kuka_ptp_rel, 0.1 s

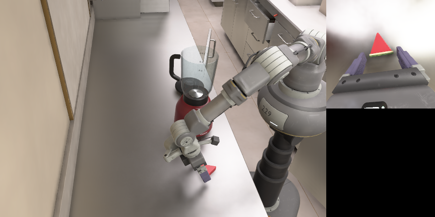R joints -19 74 -28 66 36 71 -4, 559 64 27, -37 7 -93, 20 98 0, 87. Torso joints 282. Camera 1054 626 918, -39 -67 -64, -87 50 1

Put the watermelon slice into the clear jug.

; hold
